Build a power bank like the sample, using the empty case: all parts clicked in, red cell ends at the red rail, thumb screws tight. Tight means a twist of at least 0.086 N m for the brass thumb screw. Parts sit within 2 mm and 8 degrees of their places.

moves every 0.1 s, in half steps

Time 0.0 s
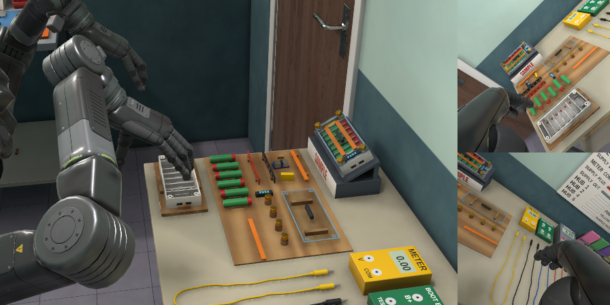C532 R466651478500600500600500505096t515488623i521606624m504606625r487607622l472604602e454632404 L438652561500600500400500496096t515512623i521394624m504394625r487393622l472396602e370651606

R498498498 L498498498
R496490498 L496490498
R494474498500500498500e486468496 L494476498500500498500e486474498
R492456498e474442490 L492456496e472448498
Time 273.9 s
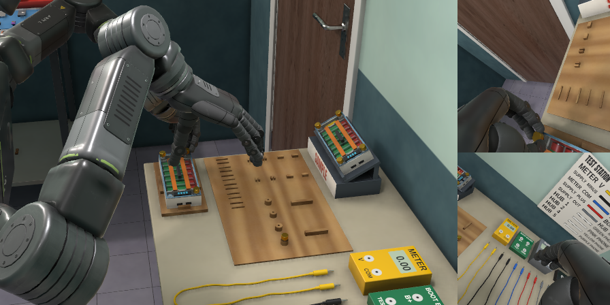C532 R493629452500600500598500519096t515488623i521606624m504606625r487607622l472604602e451616379 L474705584499600500448499414006t515463623i523442625m506443625r489457556l478459551e409629619

L498498500500626498500t501486495m499507496
L498498500500614498500
L498498500500598498500
L496498500498588500500t501484494m500507497
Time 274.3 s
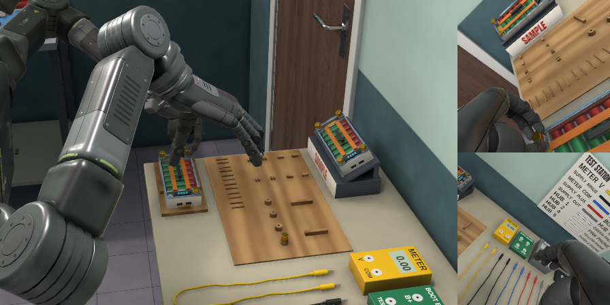C532 R493629452500600500598500519096t515488623i521606624m504606625r487607622l472604602e451616379 L473705584499600500402499478006t515463623i523443625m505443624r489457556l478459551e388635625

L498498500498580500500
L498498500498574500500t501483494i499509497m500508497
L500498500500570498500
L500498500500570498500e506510500
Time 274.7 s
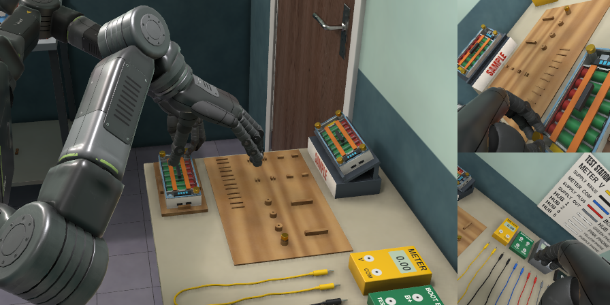C532 R493629452500600500598500519096t515488623i521606624m504606625r487607622l472604602e451616379 L473705584499600500406499535005t515463623i524443625m505443625r489457556l478459551e384635626

L500498500500574500500t501485495i498508497
L498498500500578500500t501486495i498507497m500506497
L500498500500580500500t501488496i498506498
L500498500500588498500t501490497i499506498m500505498
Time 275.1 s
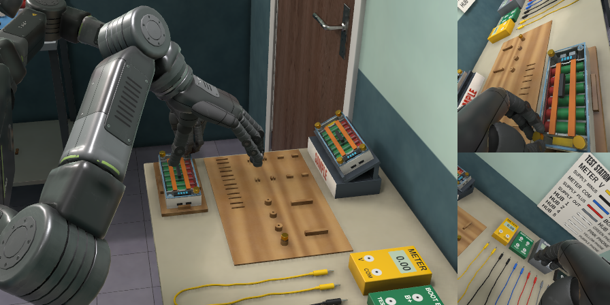C532 R493629452500600500598500519096t515488623i521606624m504606625r487607622l472604602e452616379 L473705585499600500430500572006t515463624i524443625m505443625r489457556l478459551e389637625

L500498500500604500500i499506498
L500498500500618500500e600500473
L500500498500628500500t500491497i498505498m501504498
L500500498500632500500t500492497e613500454
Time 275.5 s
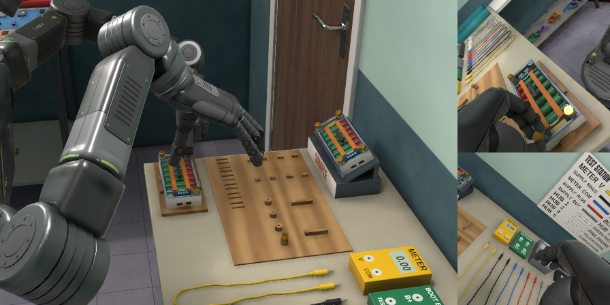C532 R493629452500600500598500519096t515488623i521606624m504606625r487607622l472604602e452616379 L474705585500600500504500600006t515464624i524442625m506443625r489457556l478459551e406637621

L500498498500632500500i499505498
L500498498500634500500t500491497e603496441
L500498498502634500500t500486496i499507498m499506498
L500498498502636500500t500484494i498508497m499507497e575488445
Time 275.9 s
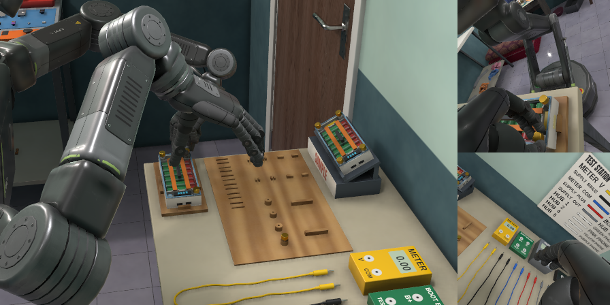C532 R494629452500600500598500519096t515488623i521606624m504606625r487607622l472604602e452616379 L474705585501600499580500560007t515464624i524443625m506443625r489457556l478459551e424637611

L500498498504634500500
L500498498504612500500t500487495i498507497m500505497e536484469
L500498500502564500500t500488496i499507498m500505498
L498498500502524500500t500489496
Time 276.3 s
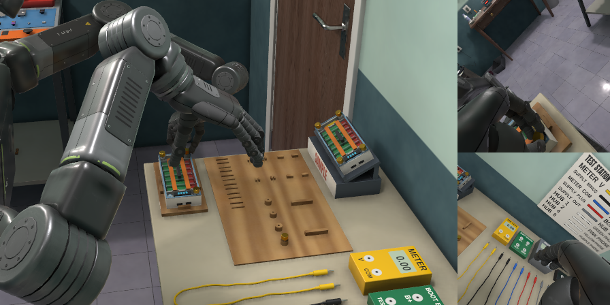C532 R494629452500600500598500519096t515488623i521606624m504606625r487607622l472604602e452616379 L474705584500600499600500493006t515464624i524442625m506443624r489457556l478459551e432635605

Lt500487495i499508497
Lt500488496i498507497
Lt500490497i498505498m500504498
L500498500500494500500t500496499i499502499m500502499
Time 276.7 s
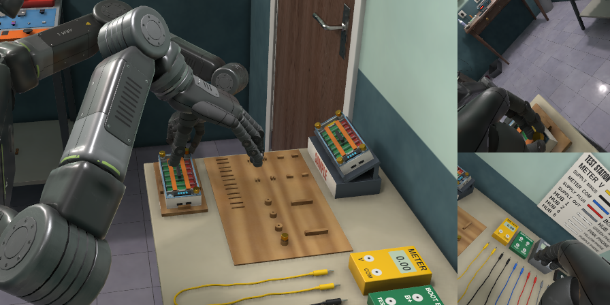C532 R493629452500600500598500519096t515488623i521606624m504606625r487607622l472604602e452616379 L474705584500600500600500491006t515464624i524442625m506443625r489457556l478459551e432635605

L500498500500484500500t500501500i501500500m500499500
L498498500500446500500i501499500m500499500
L498496502502404500500t500502500i500498500m500499500e474510522
L496496504500378500500t500502500i500498500m500498500
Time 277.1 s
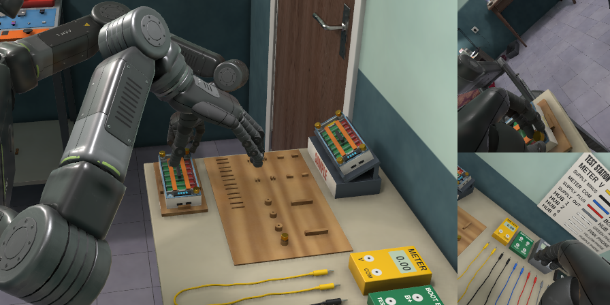C532 R494629452500600500598500519096t515488623i521606624m504606625r487607622l472604602e452616379 L474705584499600500597501524010t515466624i525440625m506441625r489457556l478459551e430637606

L496498504500372500500t501503500i500497500m500497500e441506545
L494498502500368500500t501502500
L496498502500370500500t500501500e409500555
L496496502500368498500t500501500i499499500m500499500r500500503l501502503
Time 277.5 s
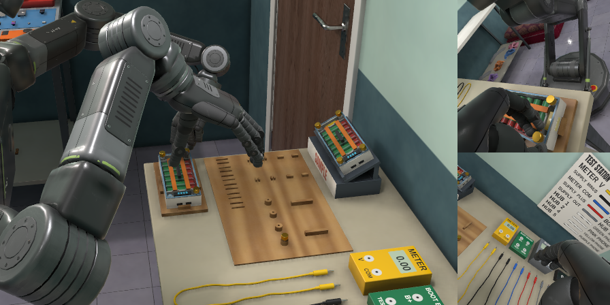C532 R494629452500600500598500519096t515488623i521606624m504606625r487607622l472604602e452616379 L474705585499600500544500590015t515468624i525437625m506438625r489457556l478459551e416638616

L494496500500368498500t500502500m500499500r500502506l501502505
L494496498500370498500m500499500r500501503e381498542
L496496498500376498500r501502504
L496498496500392498500i500499500r500501504l500500502
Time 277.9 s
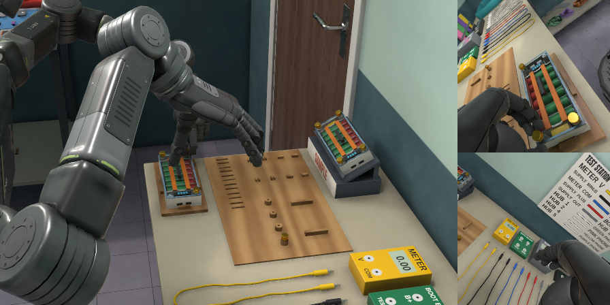C532 R493629452500600500598500519096t515488623i521606624m504606625r487607622l472604602e452617379 L473705585498600501461499592018t515470624i524437625m506437625r490459561l479461556e395637624

L496496496500408498500r500501505e434496511
L496498496500420498500r500500502l500500502
L498498496500422498500r500500501l500500502
L498498494500426498500
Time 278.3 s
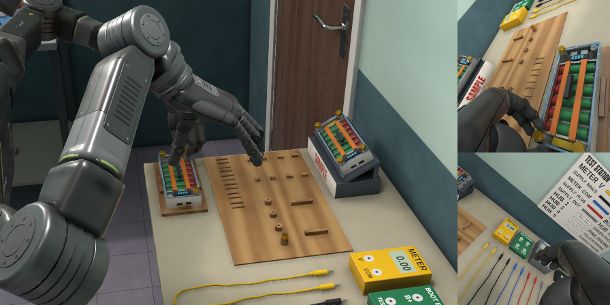C532 R493629452500600500598500519096t515488623i521606624m504606625r487607622l472604602e452616379 L473705585499600500420499561019t515470624i524436625m506437625r490460565l478461558e384637626

L498496496500428498500e484512500
L498498498500426500500
L500498498500422500500
L502496498500418498500
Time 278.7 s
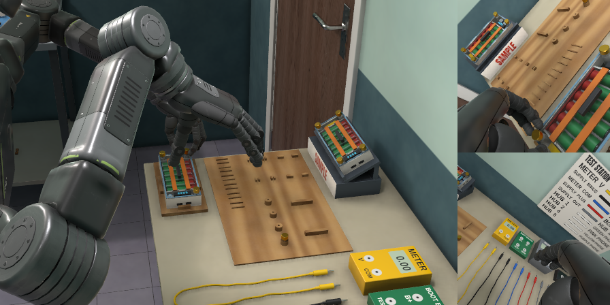C532 R493629452500600500598500519096t515488623i521606624m504606625r487607622l472604602e452616379 L473705584499600500400499509019t515470624i524436625m506437625r490460566l478461559e383638626

L502496496500414498500
L502498496500402500500e576492487
L502498496502388502500
L502498498502376500500e627486464
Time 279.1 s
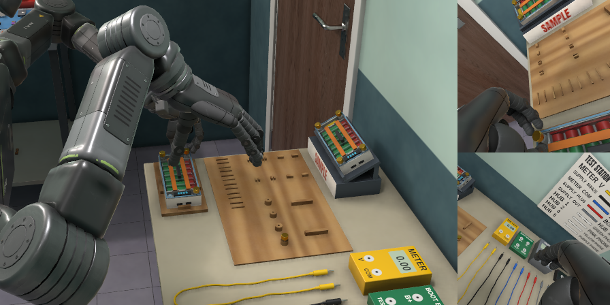C532 R493629452500600500598500519096t515488623i521606624m504606625r487607622l472604602e452616379 L473705584500600499410499456019t515470624i524436625m506437625r490460566l478461559e396637624

L502498498502370500500
L502498498502368502500
L502498498502368502500e609506444
L500500498500368504500e595488441
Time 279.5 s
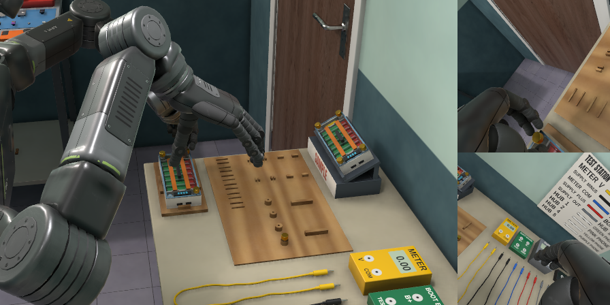C532 R494629452500600500598500519096t515488623i521606624m504606625r487607622l472604602e452616379 L474705584501600499475499403019t515470624i524436625m506437625r490460566l478461559e418637615

L498502500500368504500e581462439
L498500500500398502500e557464453
L500496500502446502500
L498498500500484502500
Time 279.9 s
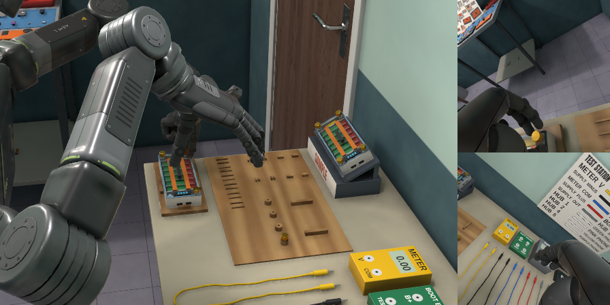C532 R494629452500600500598500519096t515488623i521606624m504606625r487607622l472604602e452616379 L474706584500600500548500412019t515470624i524436625m506437625r490460566l478461559e429632606

hold
hold
Lt500499500i500502500m500503500
Lt500497500i500504500m500505500
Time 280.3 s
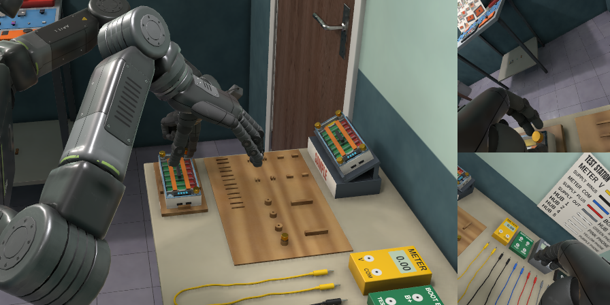C532 R493629452500600500598500519096t515488623i521606624m504606625r487607622l472604602e452616379 L474705584499600500551500414019t515470624i524436625m506437625r490460566l478461559e430632606

hold
Lt500497501i500504500m501503500
Lt500498501m501500500
Li500501500m500501499
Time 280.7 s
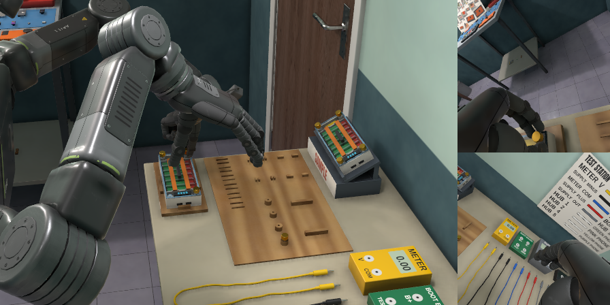C532 R493629452500600500598500519096t515488623i521606624m504606625r487607622l472604602e452616379 L474705584499600500551500414011t515467624i524440625m506441626r490460566l478461559e430632606

Lt501492497i499504499m499505498r500500499
Lt501485494i499507497m499509496r500500497l501500497
L498498498500510498500t501483493i498508497m500510496
L496496500500554498500t502482492i498509496m500510495r500500497
L496496500500600498500t502479491i498511496m499512494r500500497l501499498e458478529
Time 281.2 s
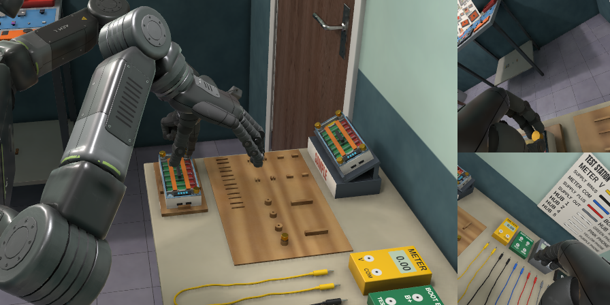C532 R494629452500600500598500519096t515488623i521606624m504606625r487607622l472604602e452616379 L474706584500600500539500408006t516463623i523442625m506442625r490460563l479461556e428632607

L494496500500626498500t502477490i498512495m499512494l501499498
L494496500500632500500t501473487i498514494m499513493r500500497l500499498
L494496500500632500500t501474488m500512494l500500498
L496496500500632500500m500513494r500499497l500500498
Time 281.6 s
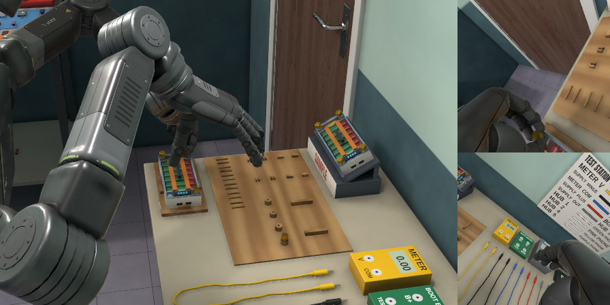C532 R493629452500600500598500519096t515488623i521606624m504606625r487607622l472604602e452616379 L473706584500600500466500406004t517462623i524442624m505444624r490460560l479460554e413630617

L496496502500628498500t500476489i497513495m500512494l500499498
L496496500500622498500t499479491i497512496m499511495
L496496500500610498500t499481492i497511496m499510495r500499499l500499499
L498496500498596498500t498483493i497510496m499509496
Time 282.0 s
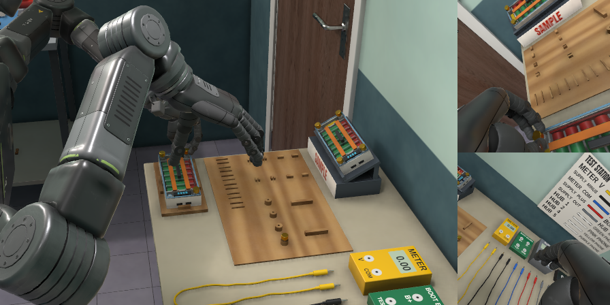C532 R493629452500600500598500519096t515488623i521606624m504606625r487607622l472604602e452616379 L473706584500600501404500471005t517463623i524442625m506444625r490459557l478459552e390634625

L498498500498586500500t498486495i498509497m500508497r499499499
L498498500498580500500r499499499
L498498502498574500500t498487495
L498498502498570500500i498507497m499508496r500499499
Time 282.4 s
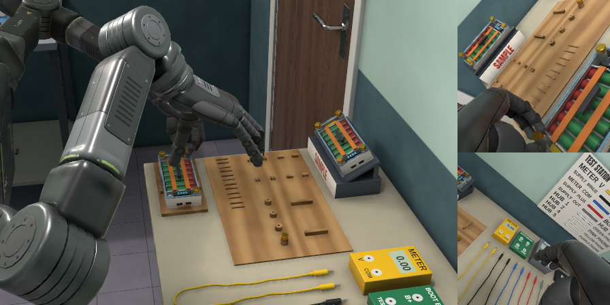C532 R494629452500600500598500519096t515488623i521606624m504606625r487607622l472604602e452616379 L473706585500600501403500526006t516463623i524442625m507443625r490458556l478458551e383636626

L498498502498568500500t498488496
L498498500498572500500
L498498500500574500500t499484494i498509497m500509496
L500496500498578500500t499483493i498510496
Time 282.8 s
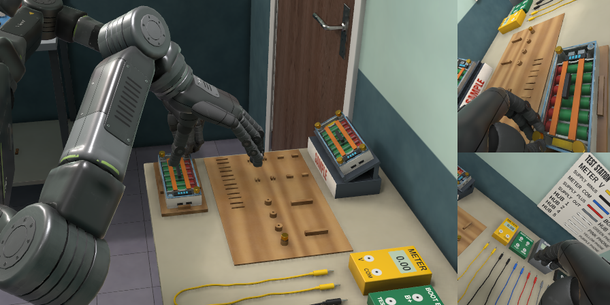C532 R493629452500600500598500519096t515488623i521606624m504606625r487607622l472604602e452616379 L473706585500600501426500567005t516463623i524442625m506443625r490457556l478458551e386636626

L500498502498588502500
L500498500500604500500t499484494
L500498500500618500500
L500498500500628500500e611502464
